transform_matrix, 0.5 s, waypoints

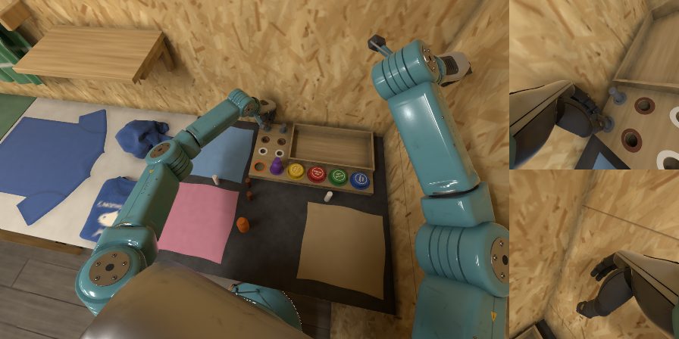R 715 -92 403, 49 -1 -87, 59 -73 34, 58, tips 15 10 124, 21 83 126, 4 83 126. L 709 302 66, 4 -1 -100, -99 16 -4, 10, tips 15 -34 125, 21 -59 125, 4 -59 125. Base. Camera 189 11 781, 38 28 -88, 50 -86 -6
right matrix: 0.642 0.592 0.487 0.715 0.683 -0.731 -0.013 -0.092 0.348 0.341 -0.873 0.403; gripper: 0.058; thumb: 0.015 0.010 0.124; index: 0.021 0.083 0.126; middle: 0.004 0.083 0.126
left matrix: -0.161 -0.986 0.038 0.709 -0.987 0.161 -0.006 0.302 0.000 -0.038 -0.999 0.066; gripper: 0.010; thumb: 0.015 -0.034 0.125; index: 0.021 -0.059 0.125; middle: 0.004 -0.059 0.125
base: 0.000 0.000 0.000

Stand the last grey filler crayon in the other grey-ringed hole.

right matrix: 0.647 0.596 0.476 0.715 0.683 -0.731 -0.012 -0.092 0.341 0.332 -0.879 0.403
left matrix: -0.161 -0.987 0.027 0.709 -0.987 0.161 -0.009 0.303 0.005 -0.028 -1.000 0.056; gripper: 0.000; thumb: 0.017 -0.045 0.121; index: 0.021 -0.052 0.123; middle: 0.004 -0.056 0.123
base: -0.001 0.000 0.000
